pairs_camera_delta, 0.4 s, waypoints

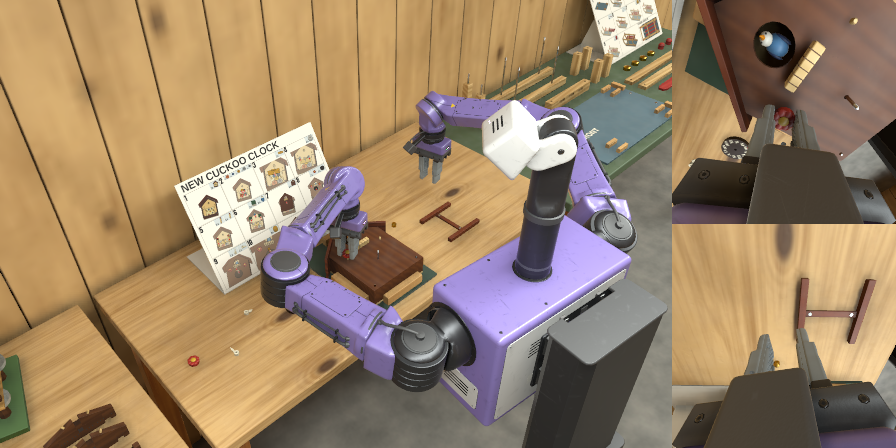R 261 -135 1798, 5 77 64, 80 36 -49, 29. L 29 67 1615, 5 76 64, 89 25 -37, 23. Base. Camera 2031, -5 -77 -64

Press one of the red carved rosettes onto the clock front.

R: position x=+0 y=+0 z=+0 | L: position x=+2 y=+16 z=+10 grip=-23 | base forward=+0 left=+0 turn_left=+0.0
